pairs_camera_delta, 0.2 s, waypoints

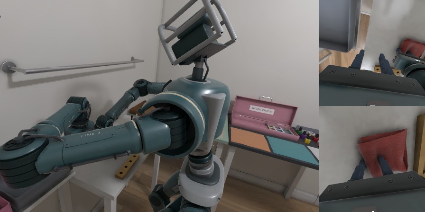R -277 251 855, -9 83 55, 39 -48 78, 42. L -332 188 670, -11 92 36, 37 -30 88, 44. Base. Camera 586, 10 -93 -36

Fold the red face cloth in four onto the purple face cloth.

R: position x=+1 y=+0 z=+3 rotation rx=+0.2 ry=+0.1 rz=-0.1 grip=-4 | L: position x=+0 y=+0 z=+0 | base forward=+0 left=+0 turn_left=+0.0
